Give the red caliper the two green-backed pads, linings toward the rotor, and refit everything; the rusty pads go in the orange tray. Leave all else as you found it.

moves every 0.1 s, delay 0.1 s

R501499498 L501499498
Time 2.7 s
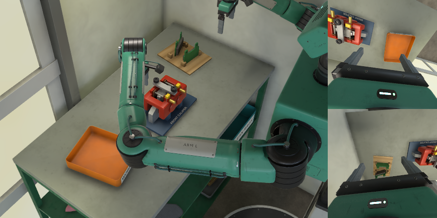C549 R569780619501600500454501411110e652762604 L477781516500600500453500412110e485738423

hold
B500502505
B501506516
R499498497 B503513531
B504519546
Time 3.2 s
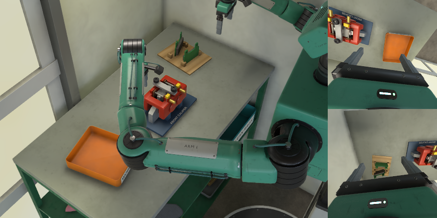C549 R565780618501600500455500410110e648762604 L475781512500600500455499411110e485738419

B504523557
B504526565
L502498499 B504528569
B504527568
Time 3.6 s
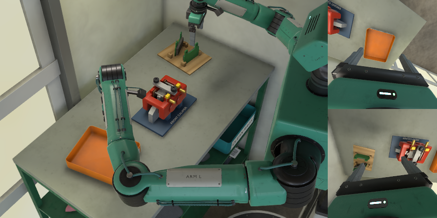C549 R526780593501600500473500404110e606763594 L458782472500600500473500404110e487738378

B504525564
B504522556
B503518544
B503512530
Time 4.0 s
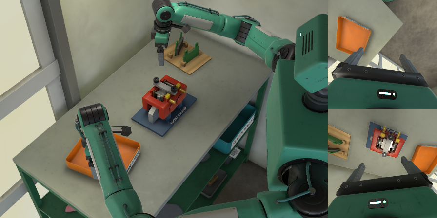C549 R499780566501600501490501401110e582762584 L451781436500600500489500401110e493738353

B501505515
hold
hold
hold
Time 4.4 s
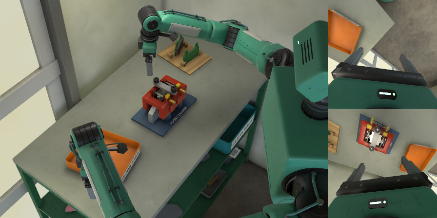C549 R490780557501600501496501400110e572762579 L451781424500600500495500400110e497738344

hold
hold
hold
hold
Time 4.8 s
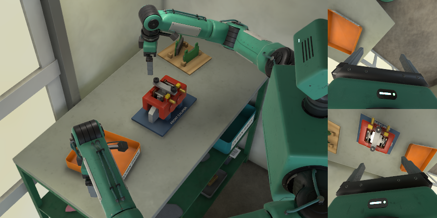C549 R490780557501600501496501400110e572763579 L450781424500600500495500400110e497738344

hold
R501500499 L501500499
R501505498e497507498 L501505498e500506502
R501512498e497514499 L501513498e500514502
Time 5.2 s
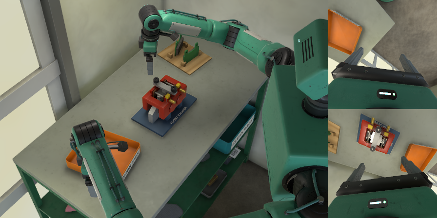C549 R490780557501600500495500400110e572763579 L451781424500600500495500400110e497738344

R501519499e498521499 L501520499e500521502
R501524499e499523499 L501524499e500524502
R501523499e499523499 L501523499e500523502
R502520499e498522499 L501521499e500522502
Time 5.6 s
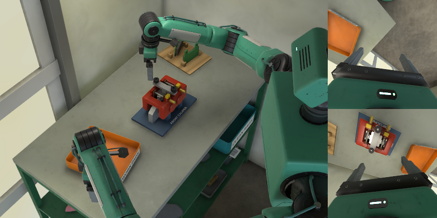C549 R490789557501600500495500400110e572770579 L451790424500600500495500400110e497746344

R502518499e497522499 L501519499e499520502
R501520499e497523499 L502520499e500522502
R501520499e497523498 L501520498e500523502
R501518499e497521498 L501519499e500520502
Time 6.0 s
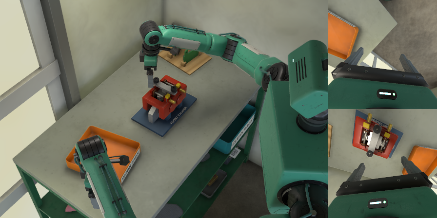C549 R490798557501600500495500400110e573780579 L451800424500600500495500400110e497756344

R501516499e497519499 L501516499e499518502
R501511499e495518499 L501511499e499516502
R501504499 L501505499
hold
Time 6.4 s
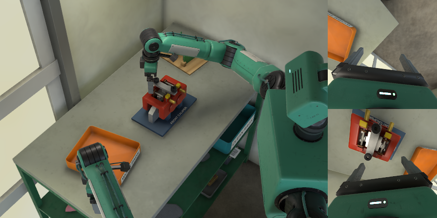C549 R490806557501600500495500400110e572789579 L450807424500600500495500400110e497764344

hold
hold
hold
R507494500500506500500e503494504
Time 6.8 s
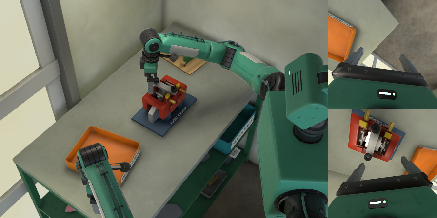C549 R490806557501600500495500400110e572788579 L451807424500600500495500400110e497764344

R514486502500513500500e510483510
R524474506500515500500e521468517
R532465509500515501500e527463518
R536460510500516501500e529465515
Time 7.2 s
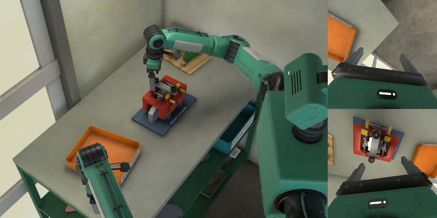C549 R495800558501600500481501402110e577780583 L450807424500600500495500400110e497764344

R537460509499516500500
R534464509499514500500
R531468509500512500500
R527473507500513500500
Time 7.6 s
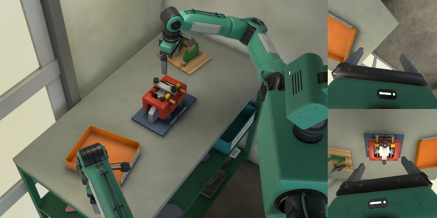C549 R512783563500600500457500410110e597756590 L451807424500600500495500400110e497764344

R520479504500514500500e534427497
R513486502500511500500e519458495
R506494501499505500500e507488498
Re499500500
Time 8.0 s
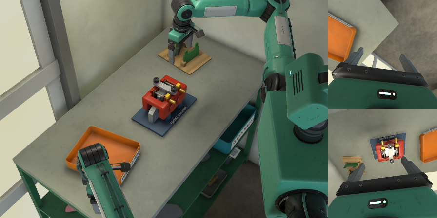C549 R519775565500600501442500418110e607735589 L451807424500600500495500400110e497764344

R501500500500500500500
hold
hold
hold
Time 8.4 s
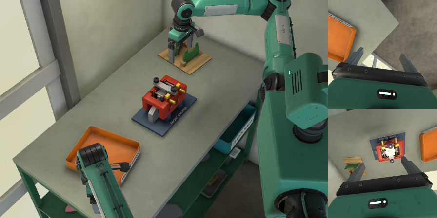C549 R519775565500600500441500419110e608734589 L450807424500600500495500400110e497764344

hold
hold
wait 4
R502498498
R503498498
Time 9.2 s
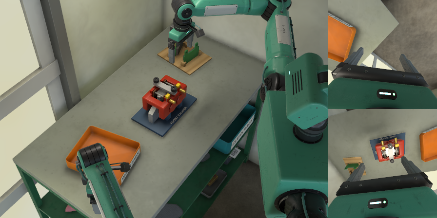C549 R519775565500600500442500419110e608734589 L451807424500600500495500400110e497764344

hold
hold
hold
R501504497500500500460
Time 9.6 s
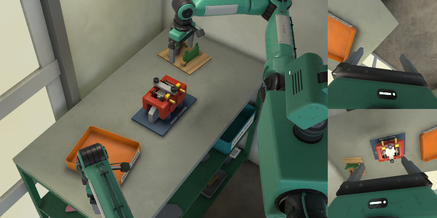C549 R519775565500600500442500419110e608734589 L451807424500600500495500400110e497764344

R499512495500500500460
R496524492500500500460
R495533490500500500460
R494540488500499500471
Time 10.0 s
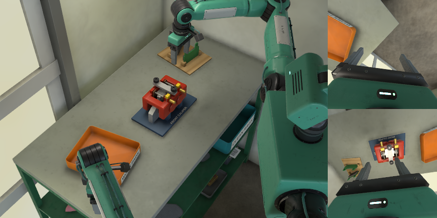C549 R518780563500600500442500419066e607736589 L451807424500600500495500400110e497764344

R493542487
R493541487
R494537489
R496526492
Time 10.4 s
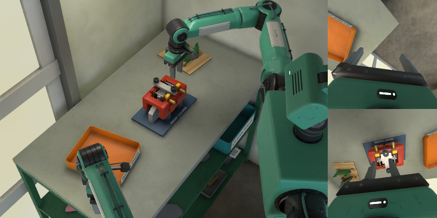C549 R514799558500600500442500418037e602748590 L450807424500600500495500400110e497764344

R498515494500499501500
R500506496
hold
hold
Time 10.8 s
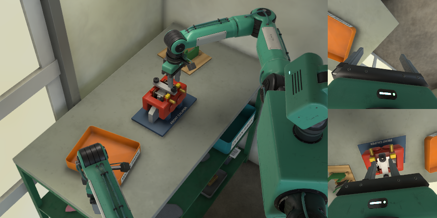C549 R513807556500600500443499418037e599755590 L450807424500600500495500400110e497764344

hold
hold
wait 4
R502509499502500499500
R502517499
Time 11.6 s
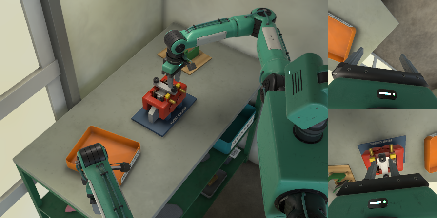C549 R513809556500600501443501418037e599757590 L451807424500600500495500400110e497764344

R501518498
R502513499501503500496
R502506499501520501500
R501500499500539501500
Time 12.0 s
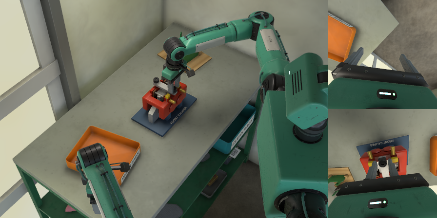C549 R513815555501600502438502421033e599759590 L450807424500600500495500400110e497764344

R501498499500548501500
R501499499500549501500
R502499499500548501500
R502499500500548501500
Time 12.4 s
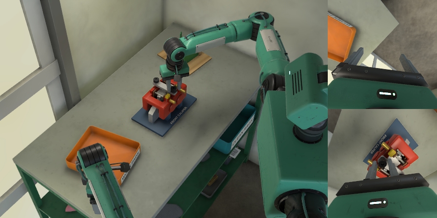C549 R513815555500600502402501480033e599759590 L450807424500600500495500400110e497764344

R502499499500549501500
R501499499499549501500
R501499499499549501500
R502499500500546500500
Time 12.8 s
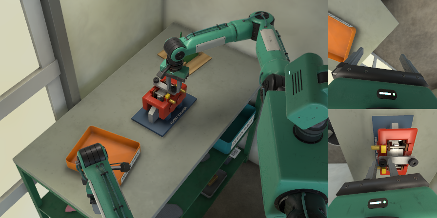C549 R513815555500600501419499559033e599759590 L450807424500600500495500400110e497764344

R502498499500528500500
R501498499500510501500
hold
R502499499500500500467
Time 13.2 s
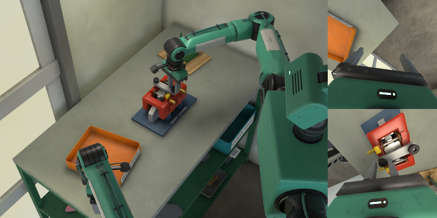C549 R513815555500600501437499578033e599759590 L450807424500600500495500400110e497764344

hold
hold
hold
hold
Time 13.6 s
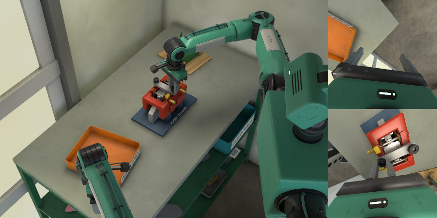C549 R513815556500600501437499578023e599759590 L450807424500600500495500400110e497764344

hold
R502499498501476500500
R502499498501453499500
R502499498501445499500
R502499498500444499500
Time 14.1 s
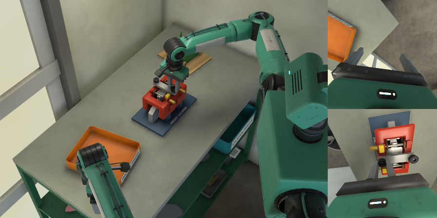C549 R512815556500600502410499544023e599759590 L450807424500600500495500400110e497764344

R502499498500444499500
R503499498500444499500
R503499498501444499500
R503499498501443499500
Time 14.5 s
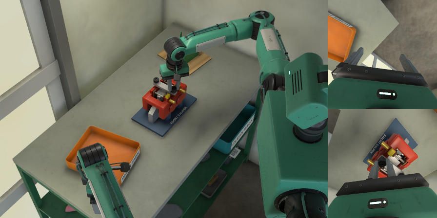C549 R512815556499600502412500453023e599758590 L450808424500600500495500400110e497764344

R503499498501443498500
R503499498501444498500
R503499498501444498500
R503499498501444498500
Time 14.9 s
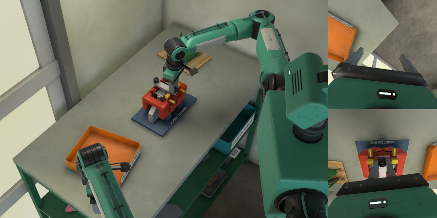C549 R512815556499600501476501403023e599757590 L450807424500600500495500400110e497764344

R503499499501444498500
R503499499502444498500
R503499499502443499500
R503499499501443499500
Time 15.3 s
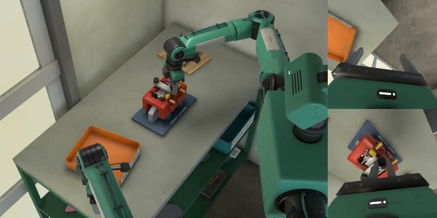C549 R512815556500600501547501412023e599758590 L450808424500600500495500400110e497764344

R503499499501444499500
R503499499501444500500
R503499499501444500500
R503499499502444499500
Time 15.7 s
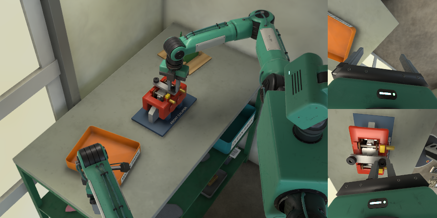C549 R512815555500600501599500486023e599757590 L450808424500600500495500400110e497764344

R502499499502444500500
R502499499501443499500
R502499499501444499500
R502499499501445499500
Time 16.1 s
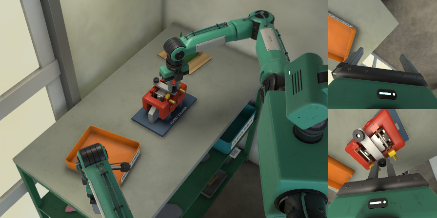C549 R513815555500600502576499565023e599758590 L451807424500600500495500400110e497764344

R502499499501445499500
R502499499501444499500
R502499499501444499500
R502499499501448499500
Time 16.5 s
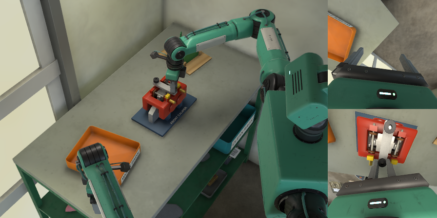C549 R513814556499600501503499600023e599756590 L451807424500600500495500400110e497764344

R502499499502468499500
R502499499502489499500
hold
hold
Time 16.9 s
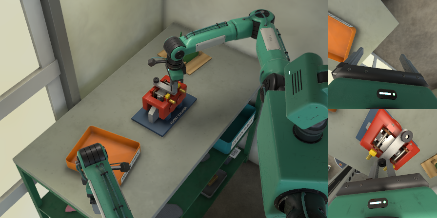C549 R513814556500600501474499597023e599757590 L450808424500600500495500400110e497764344

R502499498501500500510
hold
hold
hold
R501499500501504500500
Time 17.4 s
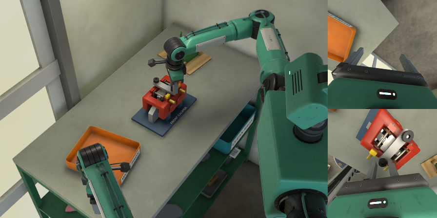C549 R513814555500600501474499597033e599757590 L450807424500600500495500400110e497764344

R501499500500524500500
R501499499500545501500
R501499499500553501500
R502498499500554501500
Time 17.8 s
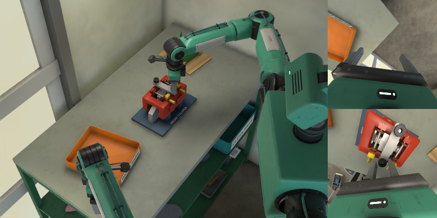C549 R513815555500600502509498600033e598758590 L450807424500600500495500400110e497764344

R502499500500555501500
R501499500500556501500
R501499499500556501500
R501499499500555501500
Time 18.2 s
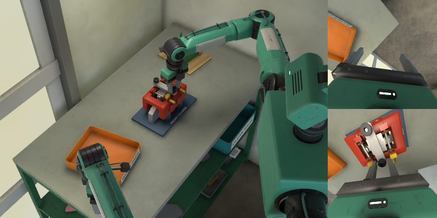C549 R513815556500600502580499560033e599757590 L451807424500600500495500400110e497764344

R502499499500555501500
R502499499499555501500
R501499499499555501500
R501499499500555500500
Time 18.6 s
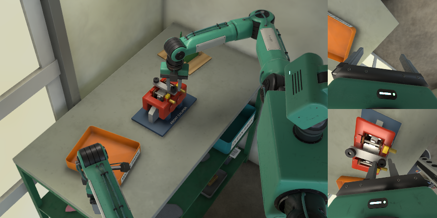C549 R513815556500600502596501472033e599757590 L450807424500600500495500400110e497764344

R501499499500556500500
R501499499500556501500
R502499499500555501500e498508499
R502499499500555501500
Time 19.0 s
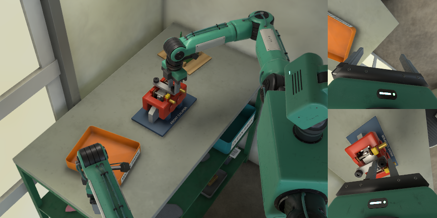C549 R513815555500600502543502410033e598759590 L450807424500600500495500400110e497764344

R502499500500555501500
R501498500500555501500
R501499499499555501500
R501499499499555501500
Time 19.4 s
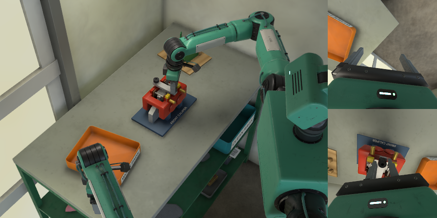C549 R513815556500600502462502408033e599759590 L450807424500600500495500400110e497764344

R502499499500555501500
R502499499500555501500
R501499499500556501500
R501499499500556501500
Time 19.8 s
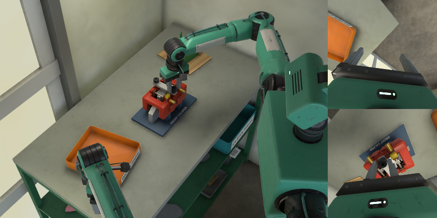C549 R513815555500600502410501457033e599759590 L450807424500600500495500400110e497764344

R501499499500555501500
R502499499500555501500
R502499500499555501500
R501499500499551501500
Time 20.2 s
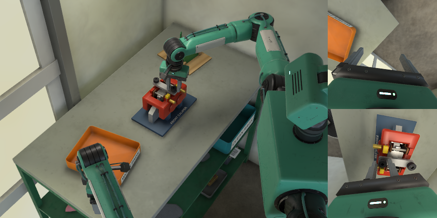C549 R513815555500600502412499548033e599759590 L450807424500600500495500400110e497764344

R501499499500532500500
R502499499500512500500
hold
R502498499501500500467
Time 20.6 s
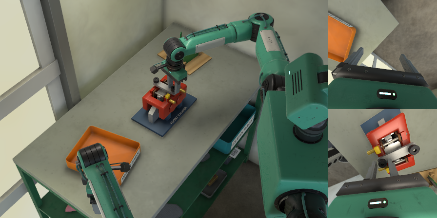C549 R513815556501600501437499578033e599760590 L450807424500600500495500400110e497764344

hold
R501499498500499500500
hold
R501499499500496500500
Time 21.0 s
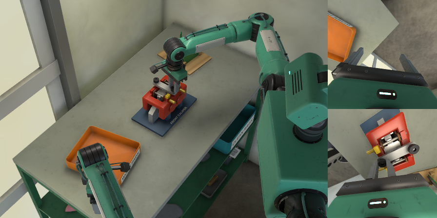C549 R513815556501600502437499578023e598761590 L451807424500600500495500400110e497764344

R501499499500477500500
R501499499500456500500
R502499498500446499500
R502499498500445499500
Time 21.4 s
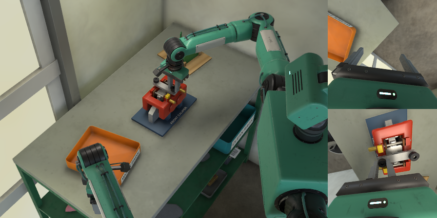C549 R513815556500600502415499552023e599760590 L451807424500600500495500400110e497764344

R502499498500445499500
R502499498500444499500
R502499498500444499500
R502499498501445499500
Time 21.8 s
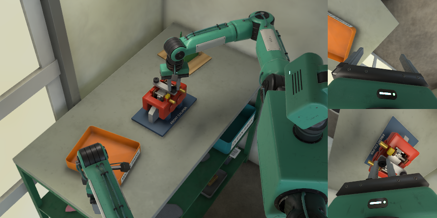C549 R512815556500600502404500471023e599759590 L450807424500600500495500400110e497764344

R503499498501445498500
R503499498501445498500
R503499498501444498500
R503499499501444498500
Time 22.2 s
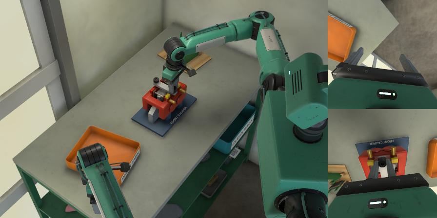C549 R512815556499600501466501406023e599758590 L450807424500600500495500400110e497764344

R503499499501445499500
R503499499501445499500
R503499499502445499500
R503499499502445499500
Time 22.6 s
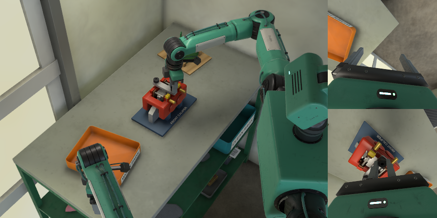C549 R512815555500600501548501412023e599758590 L450808424500600500495500400110e497764344

R503499499502445499500
R502499500501444499500
R502499500501444499500
R502499500501445500500
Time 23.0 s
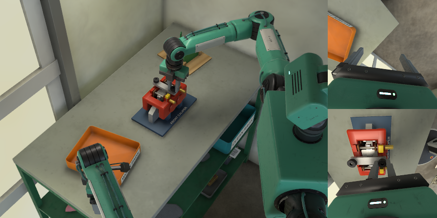C549 R512815555500600501594500466023e599758590 L450807424500600500495500400110e497764344

R502499500501445500500
R502499500501445499500
R502499500501445499500
R502499500501444499500
